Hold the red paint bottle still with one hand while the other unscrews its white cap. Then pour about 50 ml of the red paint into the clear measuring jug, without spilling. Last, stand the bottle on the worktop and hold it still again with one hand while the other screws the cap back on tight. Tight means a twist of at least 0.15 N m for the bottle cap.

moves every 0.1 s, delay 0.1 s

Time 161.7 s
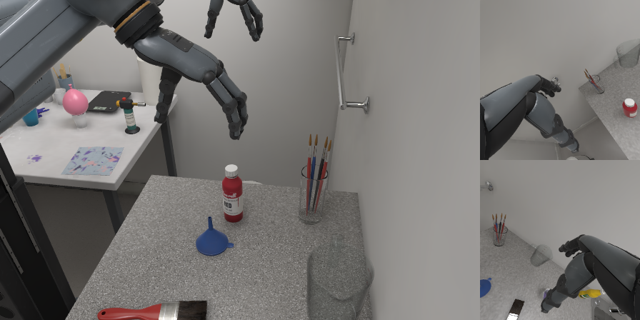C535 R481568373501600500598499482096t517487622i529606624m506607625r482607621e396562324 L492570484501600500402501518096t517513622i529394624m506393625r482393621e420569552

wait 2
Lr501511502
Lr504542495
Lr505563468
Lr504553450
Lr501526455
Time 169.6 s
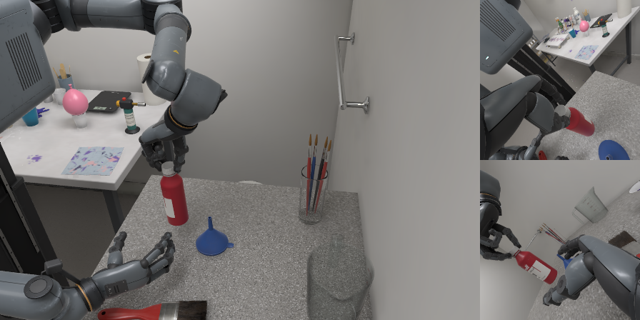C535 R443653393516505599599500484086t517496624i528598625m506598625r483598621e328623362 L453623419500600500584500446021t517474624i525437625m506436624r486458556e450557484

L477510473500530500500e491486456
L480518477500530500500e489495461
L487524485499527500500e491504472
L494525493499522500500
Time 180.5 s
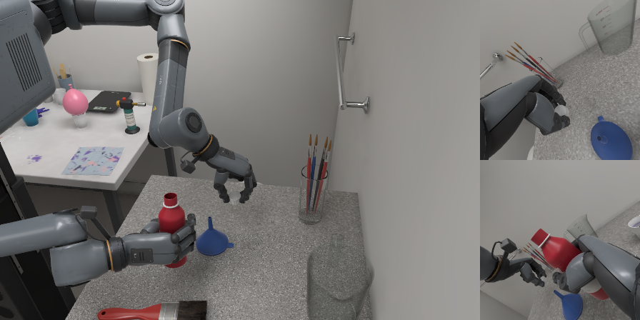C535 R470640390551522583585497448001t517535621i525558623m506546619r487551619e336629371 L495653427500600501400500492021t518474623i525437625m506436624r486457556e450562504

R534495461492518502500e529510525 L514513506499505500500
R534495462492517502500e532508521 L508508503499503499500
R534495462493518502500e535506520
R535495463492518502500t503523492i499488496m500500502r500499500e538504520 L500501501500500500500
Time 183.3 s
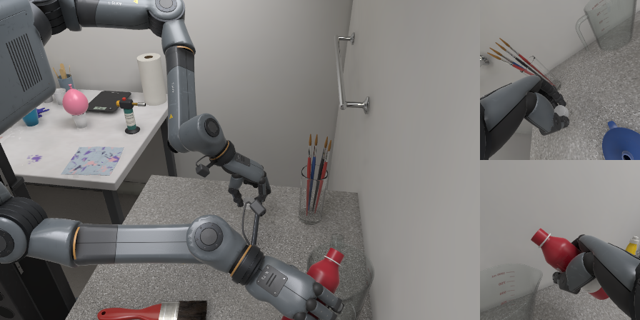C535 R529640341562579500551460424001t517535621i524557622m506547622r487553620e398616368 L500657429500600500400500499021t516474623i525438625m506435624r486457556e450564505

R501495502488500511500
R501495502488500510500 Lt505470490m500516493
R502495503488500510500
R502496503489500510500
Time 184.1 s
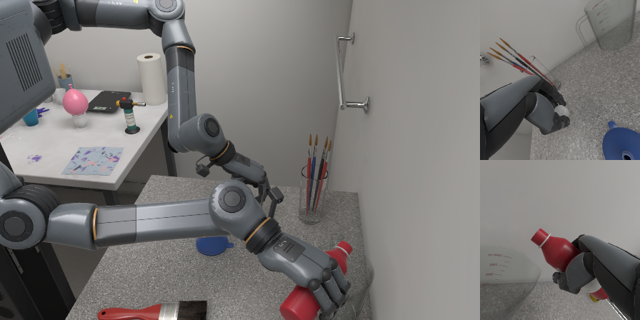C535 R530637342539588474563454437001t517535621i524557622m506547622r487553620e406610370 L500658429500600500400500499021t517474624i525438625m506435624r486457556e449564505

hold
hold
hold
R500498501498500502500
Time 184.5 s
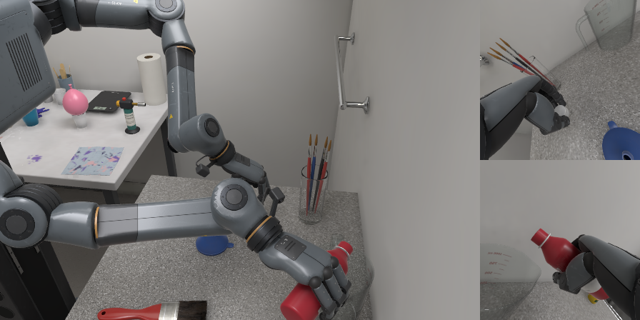C535 R530637342539588473563453438001t517535621i524557622m506547622r487553620e406610370 L500658429500600500400500499021t517474624i525438625m506435624r486457556e450564505

R501497502496500504500
R501497502496500503500
R500499501
hold
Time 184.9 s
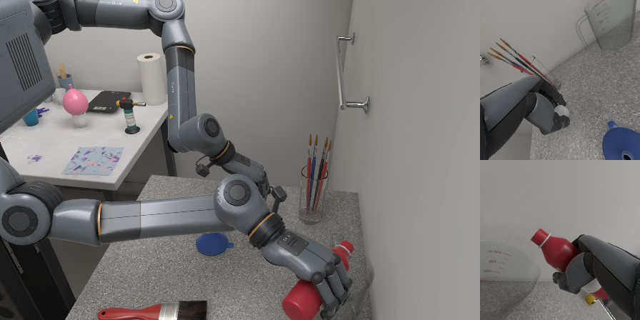C535 R530636342536588469564453440001t517535621i524557622m506547622r487553620e407609370 L500658429500600500400500499021t517474624i525438625m506435624r486457556e450564505

hold
R500499501498500503500
R500498501496500505500
R500498502496500503500
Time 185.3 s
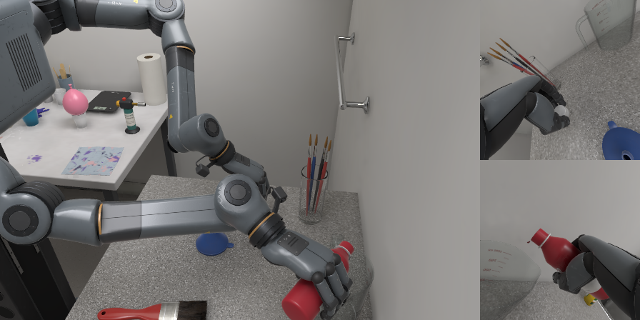C535 R530636342533588467566453441001t517535621i524557622m506547622r487553620e408608371 L500657429500600500400500499021t517474624i525438625m506435624r486457556e450564505

hold
hold
hold
hold
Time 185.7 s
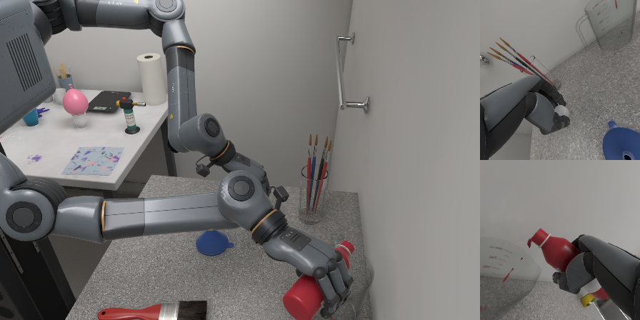C535 R530636343532588465566453442001t517535621i524557622m506547622r487553620e408608371 L500658429500600500400500499021t517474624i525438625m506435624r486457556e449564505

R500499500
hold
hold
hold
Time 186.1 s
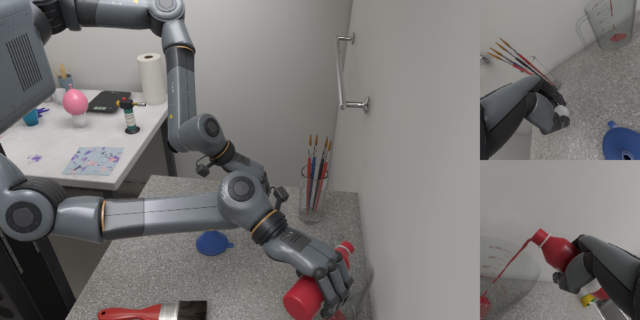C535 R530636343532588465566453442001t517535621i524557622m506547622r487553620e409608371 L500658429500600500400500499021t517474624i525438625m506435624r486457556e449564505

hold
hold
hold
hold
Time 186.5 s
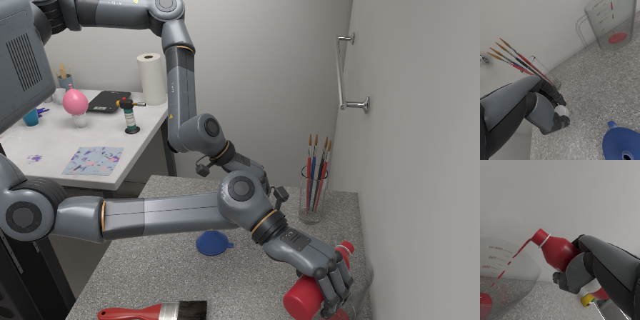C535 R530636343532588465566453442001t517535621i524557622m506547622r487553620e409608371 L500658429500600500400500499021t517474624i525438625m506435624r486457556e449564505

hold
R500499500499500501500
R500498501498500503500
R500498501498500502500
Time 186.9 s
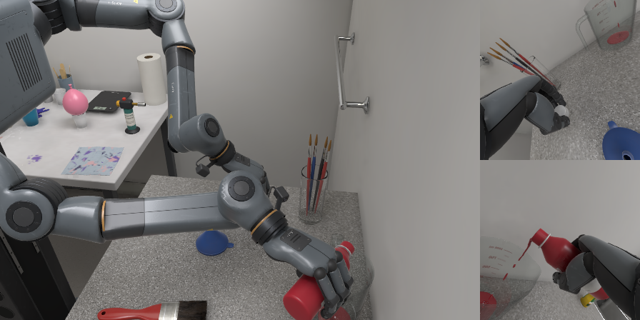C535 R530636343531588464567453443001t517535621i524557622m506547622r487553620e409607371 L500658429500600500400500499021t517474624i525438625m506435624r486457556e450564505

hold
hold
hold
hold
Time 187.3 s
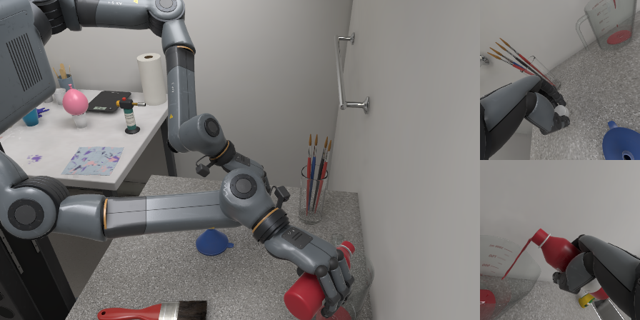C535 R530636343530588463567453443001t517535621i524557622m506547622r487553620e409607371 L500658429500600500400500499021t517474624i525438625m506435624r486457556e449564505

hold
hold
hold
hold
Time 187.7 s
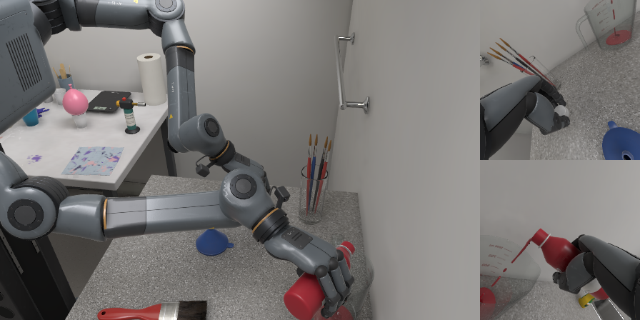C535 R530636343530588463567453443001t517535621i524557622m506547622r487553620e409607371 L500658429500600500400500499021t517474624i525438625m506435624r486457556e449564505

hold
R499499500499500501500
R499499500498500502500
hold
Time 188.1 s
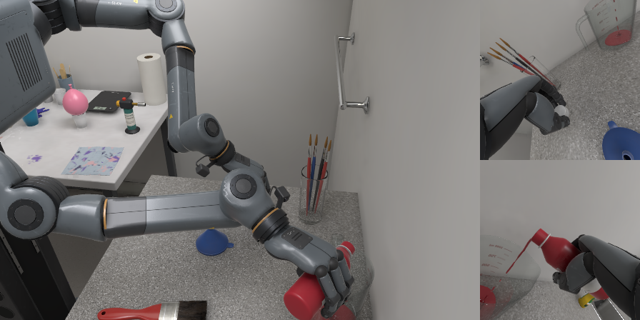C535 R530636343529588462568453444001t517535621i524557622m506547622r487553620e410607371 L500658429500600500400500499021t517474624i525438625m506435624r486457556e449564505

hold
hold
hold
hold
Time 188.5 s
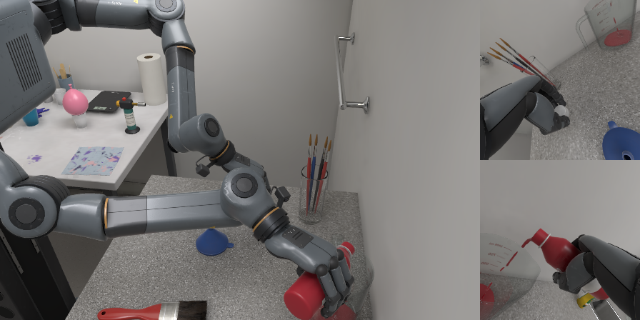C535 R530636343529588461568453444001t517535621i524557622m506547622r487553620e410607371 L500658429500600500400500499021t517474624i525438625m506435624r486457556e449564505

hold
hold
hold
R499500500503500497500
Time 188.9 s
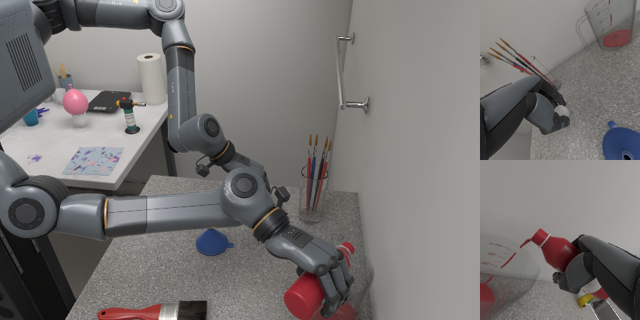C535 R530636343529588461568453444001t517535621i524557622m506547622r487553620e410607371 L500658429500600500400500499021t517474624i525438625m506435624r486457556e449564505

R499501500507500494500
R498501498510500492500
R497501497511500491500
R496502496510500491500
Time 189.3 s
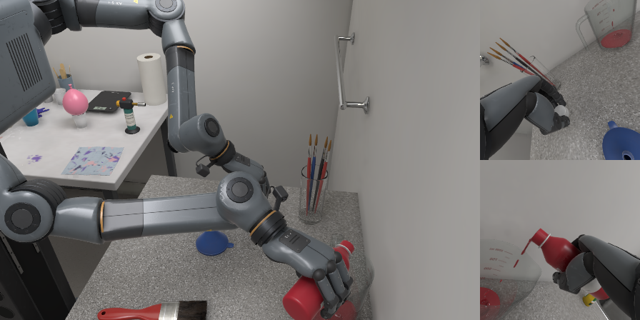C535 R530637343536588471564453439001t517535621i524557622m506547622r487553620e406610370 L500658429500600500400500499021t517474624i525438625m506435624r486457556e449564505

R497501497507500493500
R499500499504500496500
hold
hold
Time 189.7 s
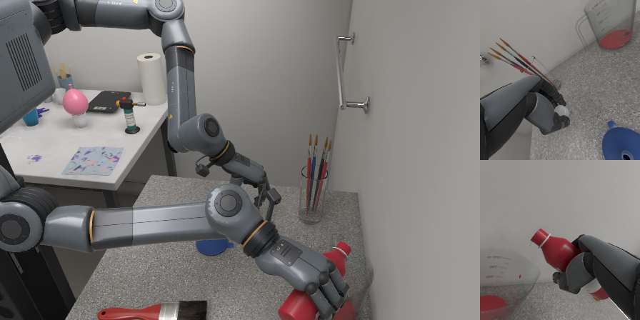C535 R530637342544587479560454435001t517535621i524557622m506547622r487553620e404612369 L500657429500600500400500499021t517474624i525438625m506435624r486457556e450564505

hold
hold
hold
hold
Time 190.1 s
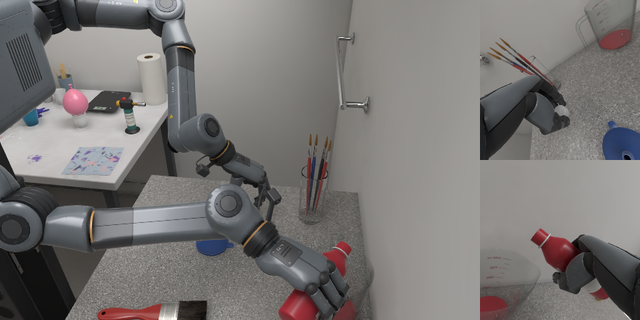C535 R530637342544587479560454435001t517535621i524557622m506547622r487553620e404612369 L500658429500600500400500499021t517474624i525438625m506435624r486457556e450564505

hold
hold
hold
Lt504470489i499512496m500517492
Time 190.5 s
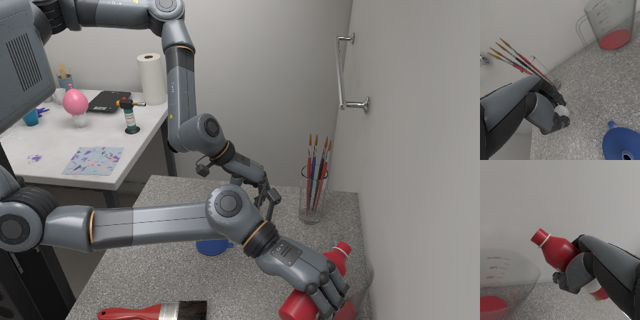C535 R530637342544587479560454435001t517535621i524557622m506547622r487553620e404612369 L500658429500600500400500499021t517474624i525438625m506435624r486457556e449564505

hold
hold
hold
hold
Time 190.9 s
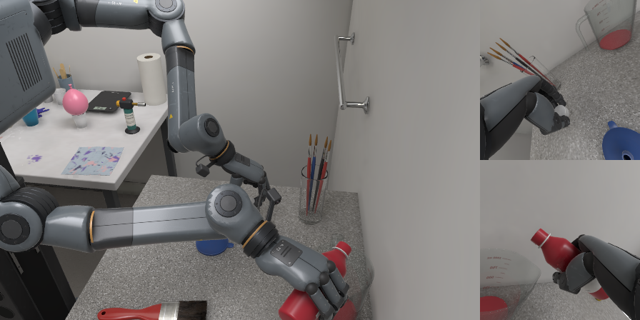C535 R530637342544587479560454435001t517535621i524557622m506547622r487553620e404612369 L500658429500600500400500499021t517474624i525438625m506435624r486457556e449564505

hold
R500499502496500503500
R501498503493500507500
R503496504490500509500
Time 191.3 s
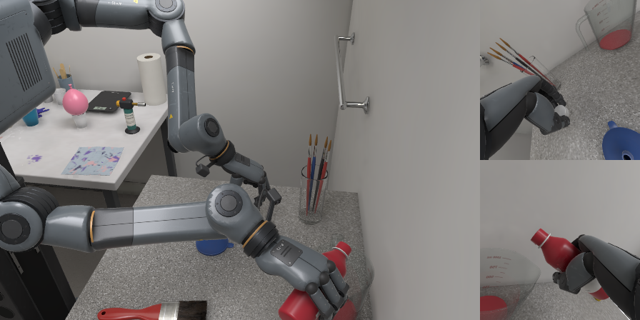C535 R530637342542588476561453436001t517535621i524557622m506547622r487553620e405611370 L500657429500600500400500499021t517474624i525438625m506435624r486457556e450564505

R503496503489500510500
R501497502490500508500
R500497501493500506500
R499499500496500504500
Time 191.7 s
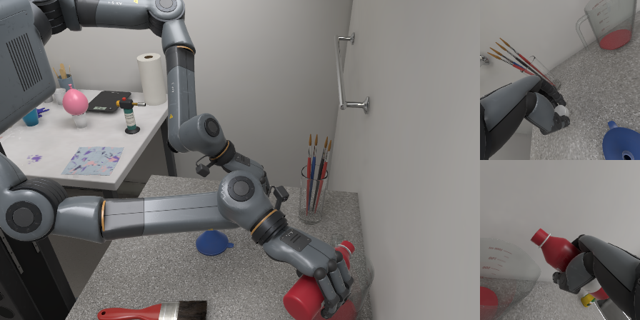C535 R530636343530588463567453443001t517535621i524557622m506547622r487553620e409607371 L500658430500600500400500499021t517474624i525438625m506435624r486457556e449564505

R500498500
hold
hold
R500500501501500499500
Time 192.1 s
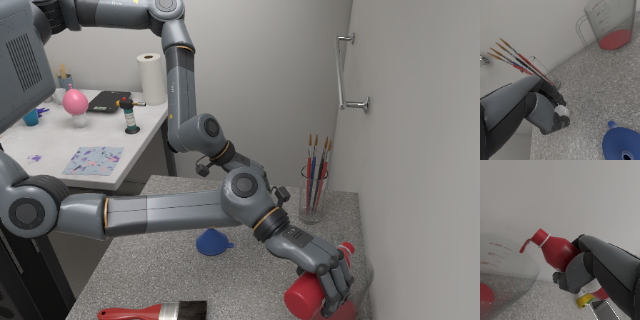C535 R530636343528588461568453444001t517535621i524557622m506547622r487553620e410607372 L500657429500600500400500499021t517474624i525438625m506435624r486457556e449564505

R499500500504500497500
R498501499507500495500
R497501497509500492500
R497502497511500490500
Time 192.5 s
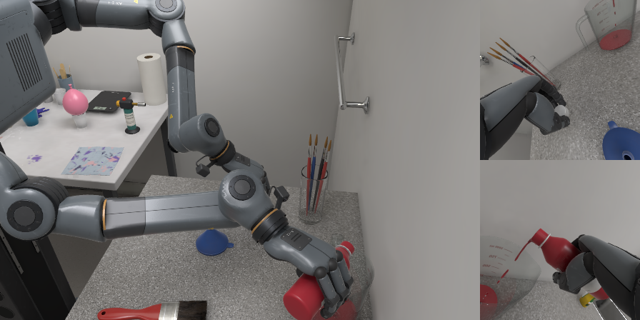C535 R530636343533588467566453441001t517535621i524557622m506547622r487553620e407609371 L500658429500600500400500499021t517474624i525438625m506435624r486457556e449564505

R497502497510500491500
R498501498507500494500
R499500499504500497500
hold
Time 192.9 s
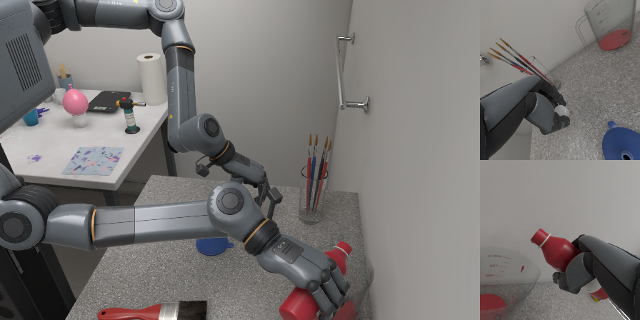C535 R530637342543588478561454435001t517535621i524557622m506547622r487553620e404612369 L500657429500600500400500499021t517474624i525438625m506435624r486457556e450564505

hold
hold
hold
hold
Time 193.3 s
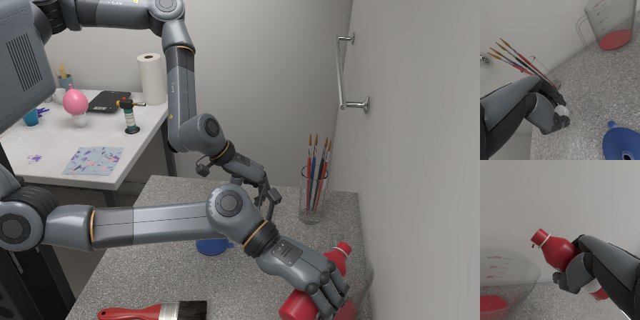C535 R530637342543588479560454435001t517535621i524557622m506547622r487553620e404612369 L500658429500600500400500499021t517474624i525438625m506435624r486457556e449564505

hold
hold
hold
hold
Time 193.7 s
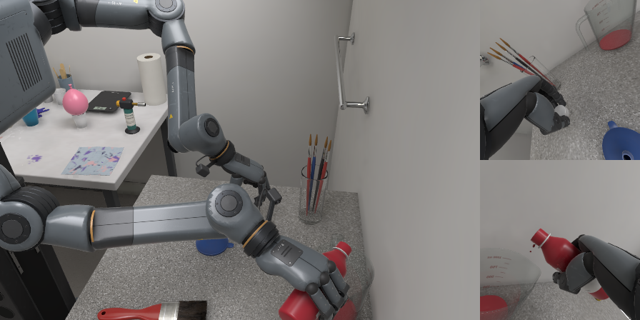C535 R530637342543588479560454435001t517535621i524557622m506547622r487553620e404612369 L500658429500600500400500499021t517474624i525438625m506435624r486457556e449564505

hold
hold
hold
hold
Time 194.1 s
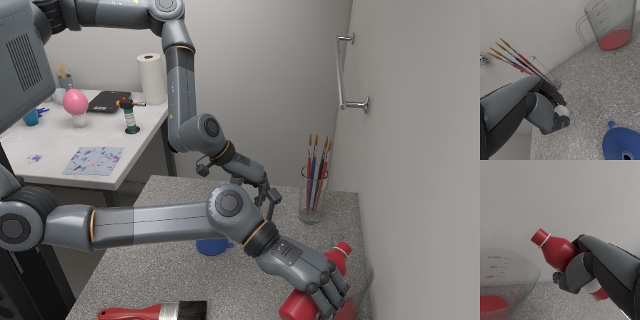C535 R530637342543588479560454435001t517535621i524557622m506547622r487553620e404612369 L500658429500600500400500499021t517474624i525438625m506435624r486457556e449564505

hold
hold
hold
R499500500502500498500
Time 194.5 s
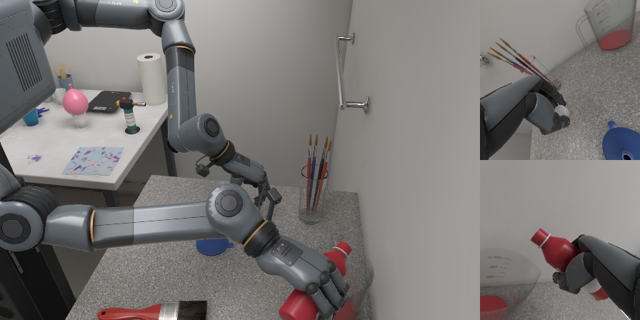C535 R530637342543588479560454435001t517535621i524557622m506547622r487553620e404612369 L500658429500600500400500499021t517474624i525438625m506435624r486457556e449564505

R498501499505500495500
R498503498510500491500
R497504498513500489500
R497505497515500487500e487509495
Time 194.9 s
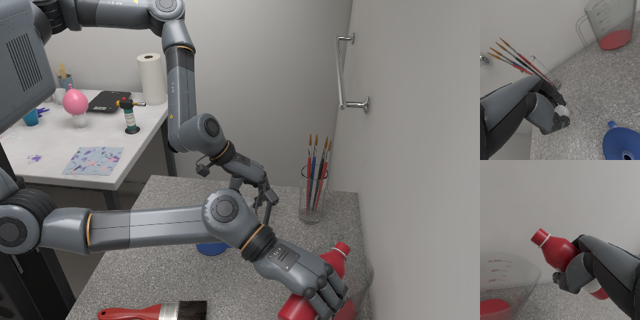C535 R529638342552585488556456430001t517535621i524557622m506547622r487553620e401614369 L500658429500600500400500499021t517474624i525438625m506435624r486457556e449564505

R496505497517500485500
R493504497517500485500
R489502499517500485500
R480497502517500485500e471515496
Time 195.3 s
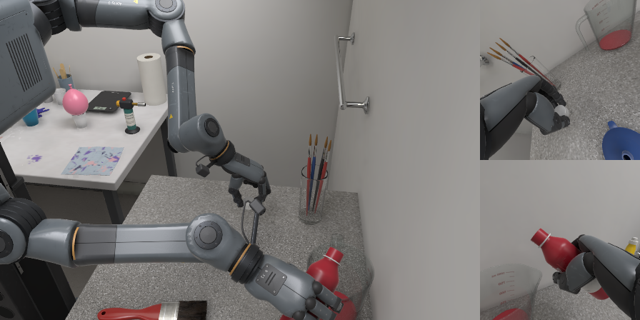C535 R528640341568573507548463420001t517535621i524557622m506547622r487553620e394619368 L500658429500600500400500499021t517474624i525438625m506435624r486457556e449564505

R470493506517500485500e462518495
R461491511517498486500e455520500
R457492517517496487500e451519505
R456495524516492490500e451515504
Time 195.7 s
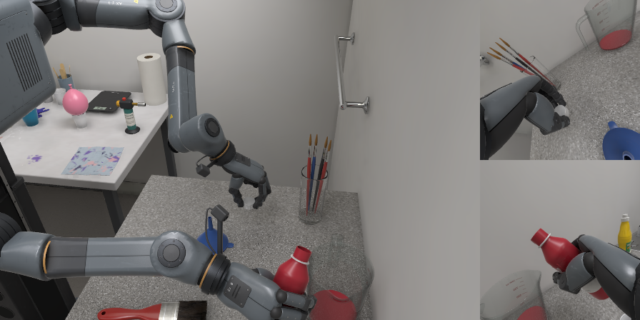C535 R515637345582552525542475413001t517535621i524557622m506547622r487553620e375627368 L500658429500600500400500499021t517474624i525438625m506435624r486457556e450564505

R458499531513488493500e451509497
R460503536511485496500e453502486
R462506538509484497500e457496478
R463507539508483498500
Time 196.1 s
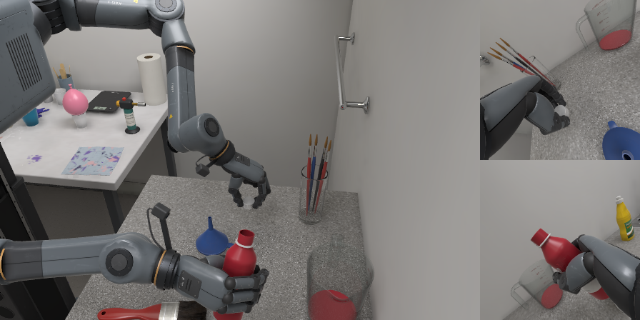C535 R497636359580538547555487418001t517535621i524557622m506547622r487553620e355629364 L500657430500600500400500499021t517474624i525438625m506435624r486457556e449564505

R464508539507482499500 L499499499
R464508540507482499500 L495495498500498500500
R464508540507482499500 L489490496500496500500
R464508540507482499500 L480484493500493500500e502491495
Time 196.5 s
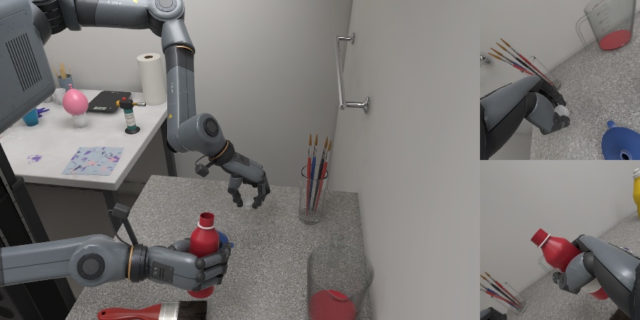C535 R481638377566529569573494432001t517535621i524557622m506547622r487553620e342625355 L499656429500600500400500497021t517474624i525438625m506435624r486457556e450564504

R464508539507482499500 L473478490500490500500
R464508539507482499500 L467472486500488500500
R465507539507482498500 L464469485501486500500
R465508539507483498500 L462468485501486500500
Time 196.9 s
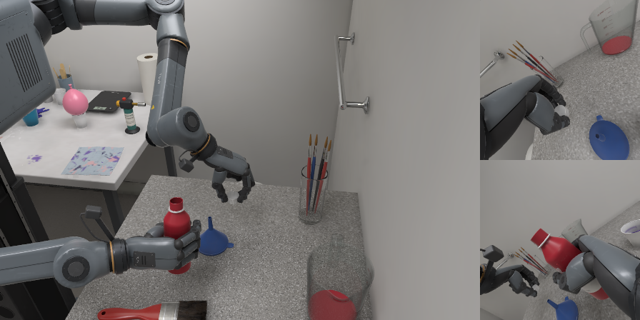C535 R465641394547519586588498453001t517535621i524557622m506547622r487553620e335619347 L487646424500600499402500481021t517474624i525438625m506435624r486457556e450559501

R466509539507483499500 L461468484501486500500e502490480
R467513539506483499500 L461468484501486500500t502470489e501490478
R470519535505484498500 L461470484501486500500e501492476
R479527525504489499500e508505503 L458476483500486500500e500498473
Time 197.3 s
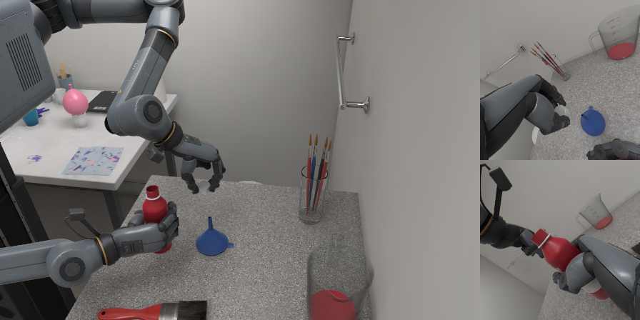C535 R450645411525508597597500475001t517535621i524557622m506547622r487553620e336617344 L470633418500600500408500461021t517474624i525438625m506435624r486457556e451555493

R488532514502493500500e509509509 L456484482500486500500e498502469
R495530506e509508509 L457493482501487501500e496496464
R499524501 L461500484501488501500e494487462
R500518500 L470506488501490500500e493487467
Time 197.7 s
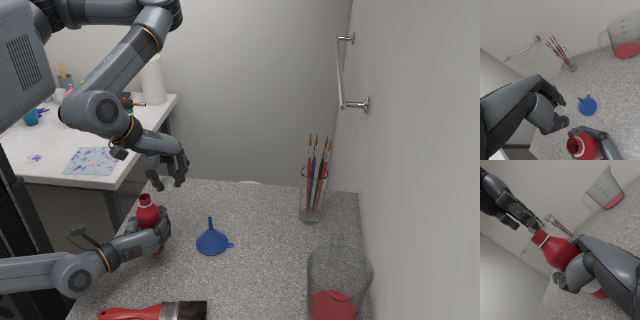C535 R445657417516505599599500484001t517535621i524557622m506547622r487553620e339620348 L453627410500600500417500444021t516474623i525438625m506435624r486457556e449553479

R500513500 L479511492500493500500e495498479
R501507500 L488512496500495501500
R501504500 L495511499500496501500
L500507500
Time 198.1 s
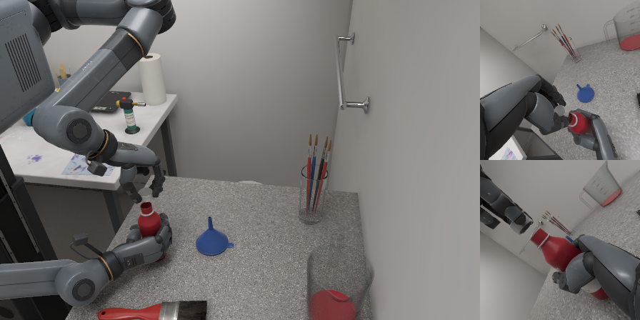C535 R445661417516505599599500484001t518535621i524557622m506547622r487553620e340621349 L444632407500600500423500436021t516474623i525438625m506435624r486457556e448554472

Lt505470489
L501501500500500500500
L500500500
hold
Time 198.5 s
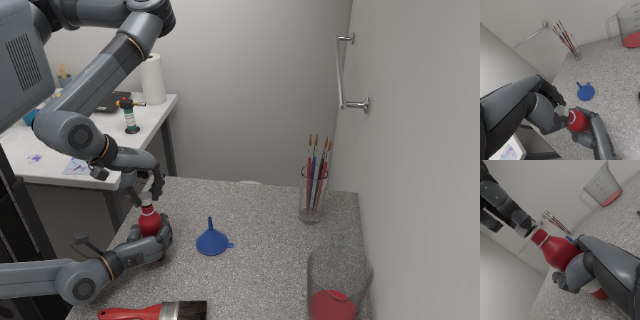C535 R445661417516506599599500484001t518535621i524557622m506547622r487553620e340621349 L444633407500600500424500435021t517474624i525438625m506435624r486457556e448555472

hold
hold
hold
hold
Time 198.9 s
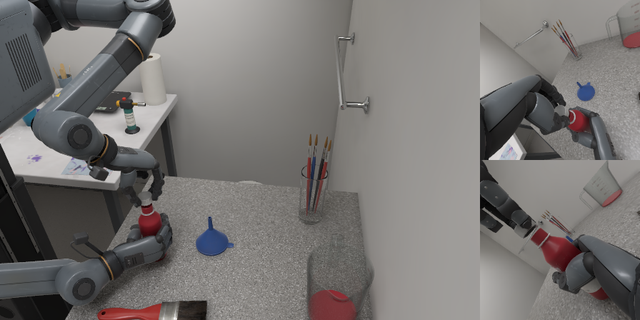C535 R445661417516506599599500484001t518535621i524557622m506547622r487553620e340621349 L444633407500600500424500435021t517474624i525438625m506435624r486457556e448555472

L502501499
L502503498
L501505498
L501506499
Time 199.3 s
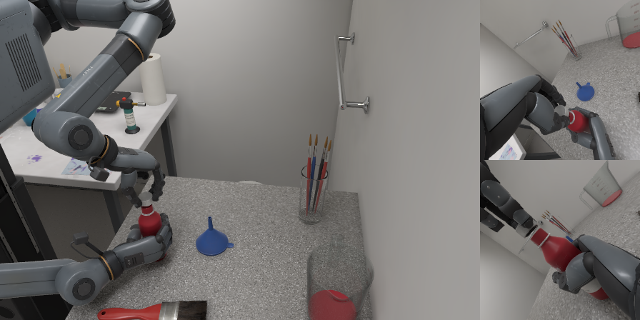C535 R445661417516506599599500484001t518535621i524557622m506547622r487553620e340621349 L445634407500600500424500435021t517474624i525438625m506435624r486457556e448555471

L501506499
L501506500
hold
hold
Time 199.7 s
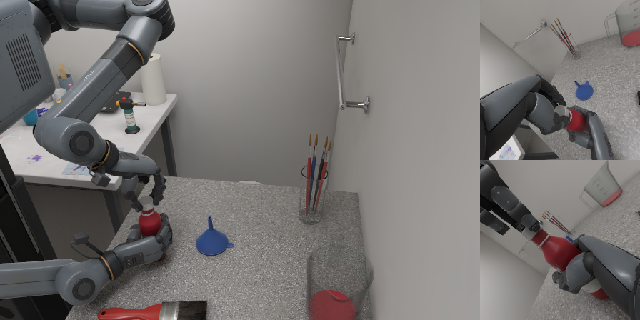C535 R445661417516506599599500484001t518535621i524557622m506547622r487553620e340621349 L445636407500600500424500435021t517474624i525438625m506435624r486457556e447557471

hold
L501503500
L501507500
hold
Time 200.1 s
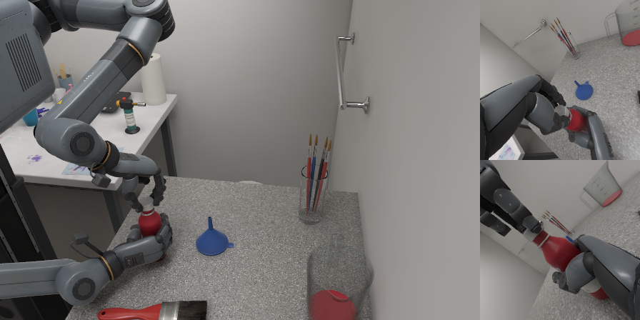C535 R445661417516506599599500484001t518535621i524557622m506547622r487553620e340621349 L445637407500600500424500435021t517474624i525438625m506435624r486457556e447557471

hold
L501502500
hold
hold
